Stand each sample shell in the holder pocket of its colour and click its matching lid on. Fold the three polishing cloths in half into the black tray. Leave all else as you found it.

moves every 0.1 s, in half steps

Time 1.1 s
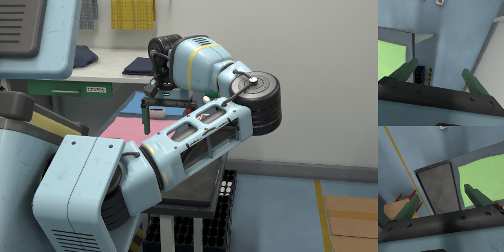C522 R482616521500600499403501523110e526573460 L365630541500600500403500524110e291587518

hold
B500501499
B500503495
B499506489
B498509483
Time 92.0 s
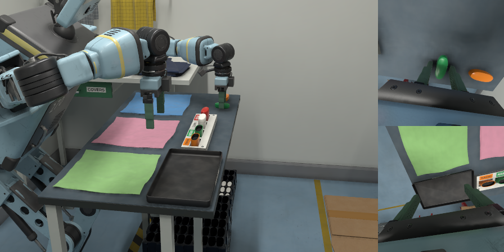C522 R470616548499600500517500599110e411572500 L527657691500600500522500598041e460604731

L498500500500500500495
hold
L500500500500500500495
hold
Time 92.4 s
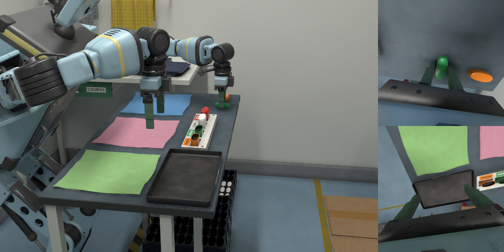C522 R470616548499600500517500599110e411572500 L527657691500600500522500598031e460604731

L500500500500500500495
hold
L500500500500500500495
hold
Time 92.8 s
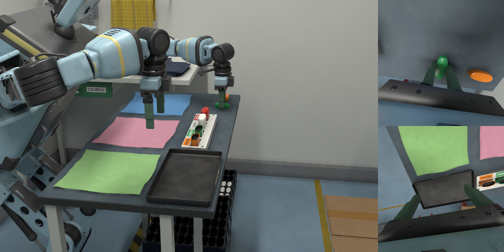C522 R470616548499600500517500599110e411572500 L527657691500600500522500598025e460604731

L500500500500500500495
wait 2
L500486500
L500466500
L502444500
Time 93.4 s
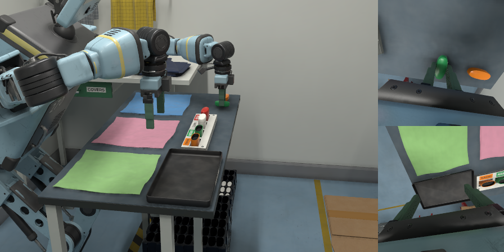C522 R470616548499600500517500599110e411572500 L527655691500600500522500598025e460603732

L501434498
L496436484500508502500
L490446469500516502500e505470488
L484468454500526500500
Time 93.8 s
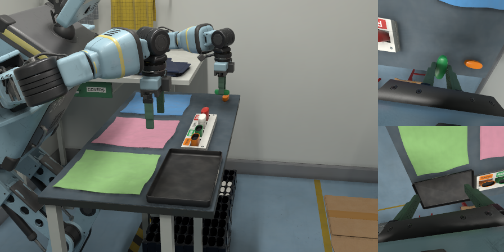C522 R470616548499600500517500599110e411572500 L526641688500600500527500596025e462597730

L482486443500532500500
L480498437500536500500
L480500437500536500500
L480502437500534500500
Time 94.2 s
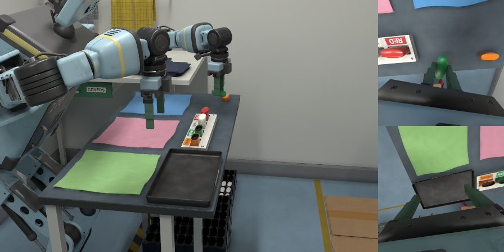C522 R470616548499600500517501599110e411572500 L522639675500600500550500586025e464597725

L481500439500534500500
L481500439498536500500
L480500437498536500500
L480500437500534500500e512494466
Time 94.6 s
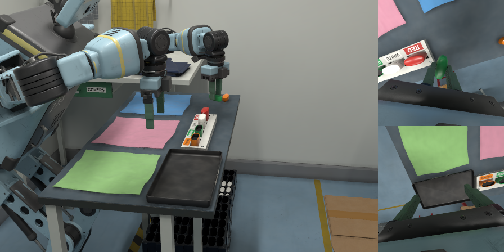C522 R470616548499600500517501599110e411572500 L518639662500600500571500570025e466598719

L478500437500534500500e514490464
L478500437500534500500
L480502437500534500500
L483500438500536500500
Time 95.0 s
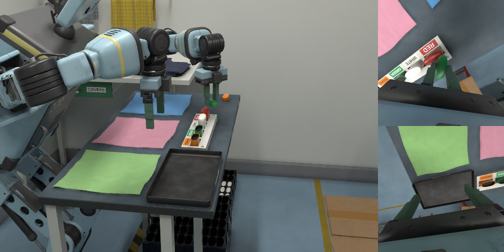C522 R470616548499600500517501599110e411572500 L513639648500600500587500550025e469597711

L481500439500536500500
L478500437498534500500
L480500437498534500500
L480500437500534500500
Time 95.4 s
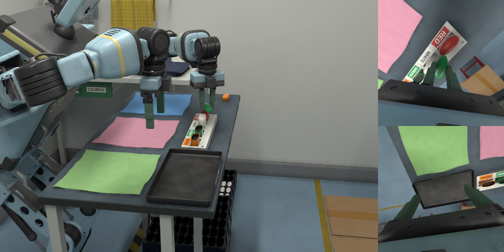C522 R470616548499600500517501599110e411572500 L509639636500600500596500529025e471597701

L480500437500534500500
L480500437500536500500e503492448
L481500439500536500500e501490448
L482498443500532500500
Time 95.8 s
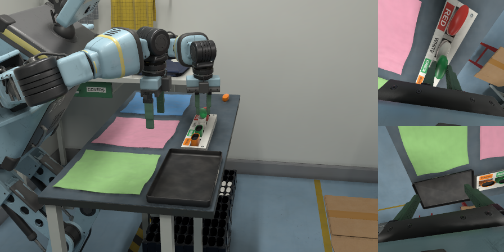C522 R470616548499600500517500599110e411572500 L505639621500600500600500499025e471596690

L483500449500528500500
L488500460500522500500
L491500473498514500500
L495500487498508500500
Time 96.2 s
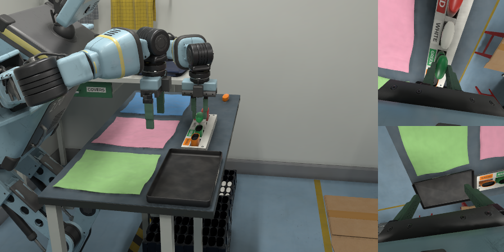C522 R470616548499600500517500599110e411572500 L502639612500600500598500483025e471596683

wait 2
L500500500
hold
L500504500
L500510498502500500500
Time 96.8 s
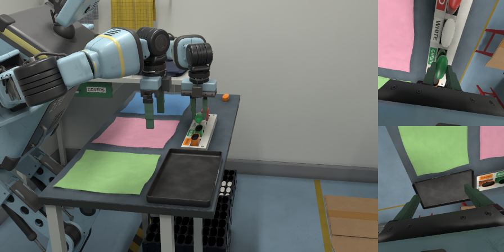C522 R470616548499600500517500599110e411572500 L502639612500600500598500481025e471596682

L500512498
L500512498
L498512499
L498512499
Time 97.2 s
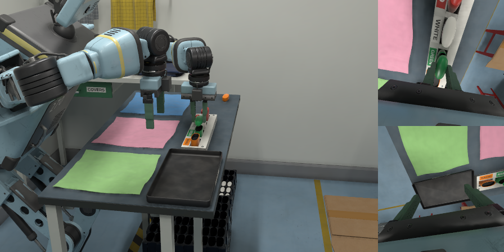C522 R470616548499600500517500599110e411572500 L501642611500600501598500481025e471597682

L500510500
L500510500
L500512500
L500512500
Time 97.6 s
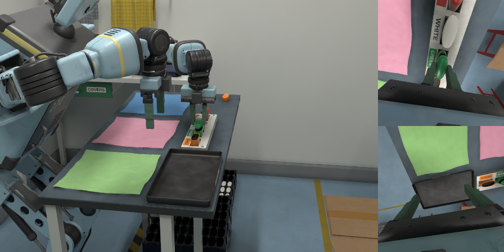C522 R470616548499600500517500599110e411572500 L501644611500600501598500481025e471599682

L500510500
L500508500
L500506500
L500506500
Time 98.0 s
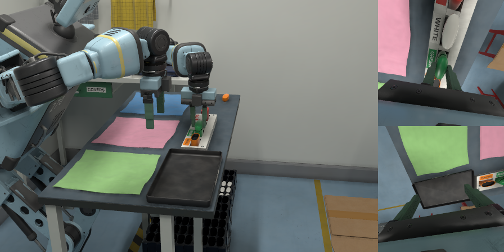C522 R470616548499600500517500599110e411572500 L501646611500600501598500481025e471600682

L500506500
L500508500
L500508500
L500500500
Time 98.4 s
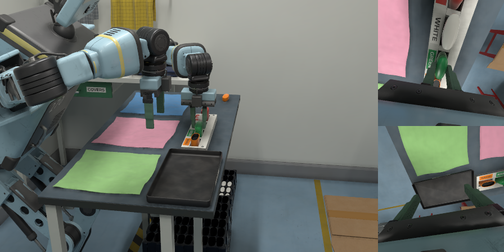C522 R469616548499600500517500599110e411572500 L501647611500600500598500481025e471600682

hold
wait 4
L500500500500500500504
L500504500
L500510500
